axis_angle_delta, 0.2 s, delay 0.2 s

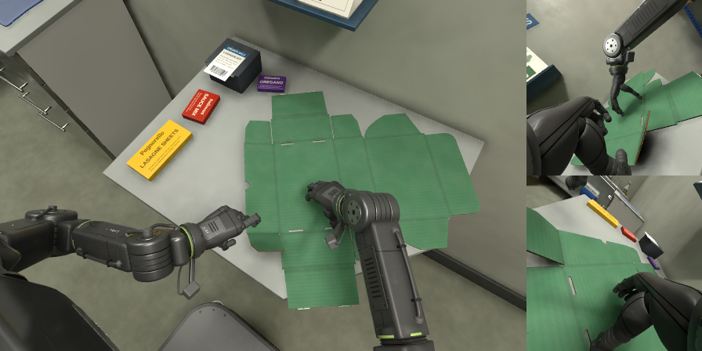R 533 -52 26, 0 0 -100, 30 95 0, 75, tips 13 -4 105, 18 84 106, 3 83 105, -11 83 102, -23 83 88. L 376 37 92, 35 -13 -93, -87 31 -37, 30, tips 13 -10 91, 13 -68 91, 5 -37 63, -8 -34 56, -18 -33 50. Base. Camera 267 -164 751, 32 34 -89, 61 -79 -8

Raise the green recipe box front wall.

right position: 1.1 0.8 -0.1; rotation: 0.01 -0.02 -1.00 17.7; gripper: 7.5; thumb: 0.0 0.0 0.0; index: 0.0 0.0 0.0; middle: 0.0 0.0 0.0; ring: 0.0 0.0 0.0; little: 0.0 0.0 0.0
left position: 0.0 0.0 -0.1; rotation: 0.58 0.04 -0.82 0.1; gripper: 3.0; thumb: 0.0 0.0 0.0; index: 0.0 0.0 -0.1; middle: 0.0 0.0 0.0; ring: 0.0 0.0 0.0; little: 0.0 0.0 0.0
base: 0.0 0.0 0.0
